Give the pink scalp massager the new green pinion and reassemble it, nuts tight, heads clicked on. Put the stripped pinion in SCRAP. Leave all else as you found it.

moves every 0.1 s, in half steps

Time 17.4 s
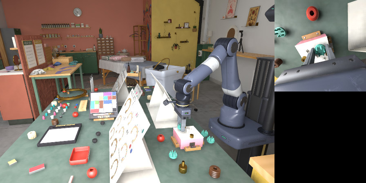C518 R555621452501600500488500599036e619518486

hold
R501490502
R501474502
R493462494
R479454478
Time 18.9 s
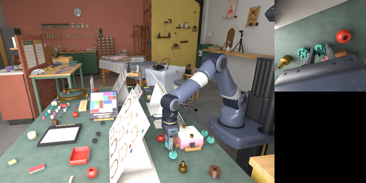C518 R535634431501600500487500599036e599536471

R501522502
R501506502
hold
hold
R501502502500500502510
R501502502500500502506
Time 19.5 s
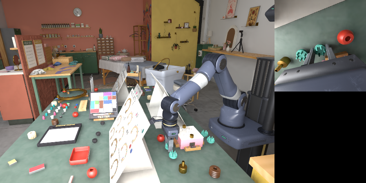C518 R535636431500600500487500599042e598536470

hold
hold
R502480500
R502454500
R503430503498504500500
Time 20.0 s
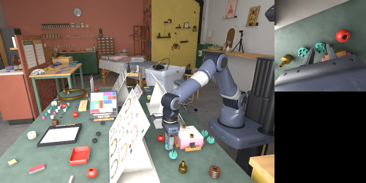C518 R535630431500600500487500599042e600535471

R509414504500508500500
R519424505500514500500
R530448503500524500500
R536474505500532500500
R537490507500534500500
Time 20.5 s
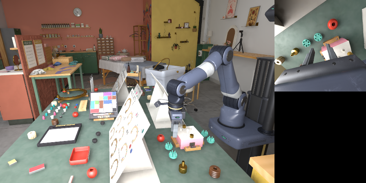C518 R542616432500600500508500600042e608527475

R539498508500534500500
R540500506498534500500
R538498505498534500500
R538498505500534500500
R540498506500534500500
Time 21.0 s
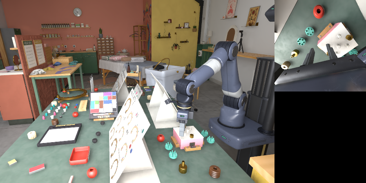C518 R552616433500600500540500592042e615522478

R539500508500534500500
R537500507500534500500
R538498505500532500500
R534498504498530500500
R528498505498524500500
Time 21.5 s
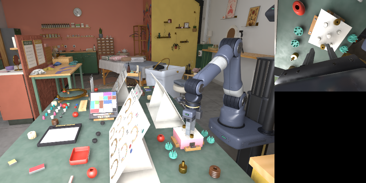C518 R562616434500600499566501575042e622518481

R519500505500516498500
hold
R502498500500502500500
hold
hold
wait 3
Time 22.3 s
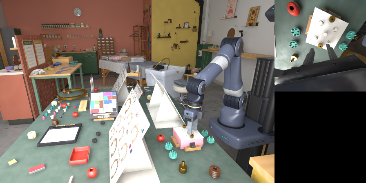C518 R564616434500600500570500572042e623518481

R501514502500500500484
R501528502
R500530502
R500524502
R501514502
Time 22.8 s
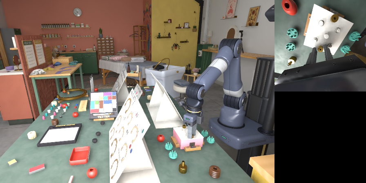C518 R564622435500600500570500571026e621519480

R501504502
hold
hold
R500498502500500500474
hold
hold
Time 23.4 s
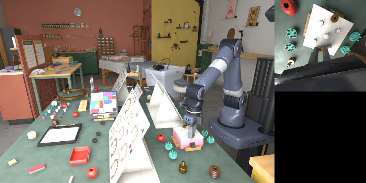C518 R564622435501600500570500572017e621519479

hold
R500498500500476500500
R500498500500434500500
R500498500500406500500
R500498502500396500500
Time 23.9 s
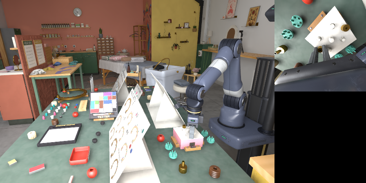C518 R564622435500600500525500597016e621519479

R501498502500394500500
R501498502500396500500
R501498502500396500500
R501498502500396500500
R501498502500396500500
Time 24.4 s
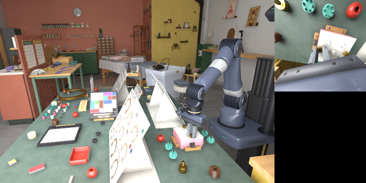C518 R564622435500600500432500574016e621519479

R500498502502394500500
R500498502502394500500
R500498502502398500500
R500498502502396500500
R500498502502396500500
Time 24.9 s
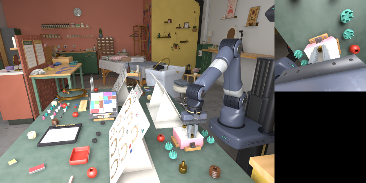C518 R564622435500600501401500483016e621519479

R500498502500396500500
R500498502500394500500
R500498502500396500500
R500498502500398500500
R500498502500396500500
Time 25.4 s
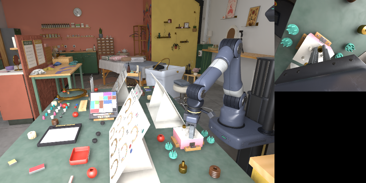C518 R564622435500600500460500408016e621519479

R500498502500396500500
R500498502502394500500
R500498502502396500500
R500498502500420500500
R500498502500462500500
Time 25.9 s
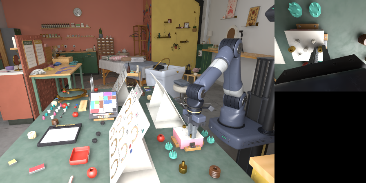C518 R564622435500600500543500410016e621519480

hold
hold
R500498502500502500510
hold
hold
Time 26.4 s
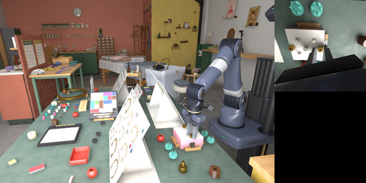C518 R564622435500600500544500410026e621519480

hold
R502500500500506500500
R501500502500542500500
R500500502500582500500
R500498502500600500500
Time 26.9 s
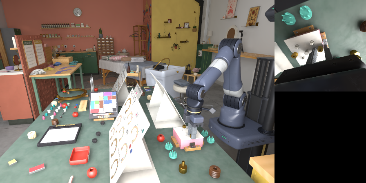C518 R564622435500600500504500400026e621519479

R501498502500604502500
R501498502500604502500
R501498502498602500500
R500500502498604500500
R500500502500602500500
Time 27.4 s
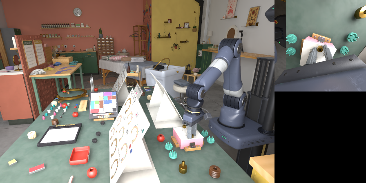C518 R564622435500600500419500442026e621519480

R502498500500602500500
R502498500500602500500
R501498502500602500500
R500500502500602500500
R500498502498602501500
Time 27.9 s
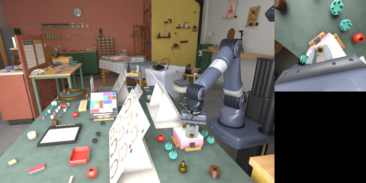C518 R564622435500600501406500534026e621519479

R501498502498602501500
R501498502500602500500
R502500500500602500500
R502500500498602500500
R500498502498602500500
